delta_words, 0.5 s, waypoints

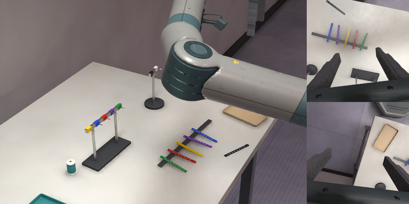R 340 691 1622, 0 100 0, -39 0 -92, 128. L 85 703 1232, -1 100 -1, -20 -1 -98, 87. Camera 969, -1 52 85, 100 1 0

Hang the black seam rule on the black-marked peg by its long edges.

R right 0 tipaway 0 L right 144 down 145 away 41 ccw 31 close 40
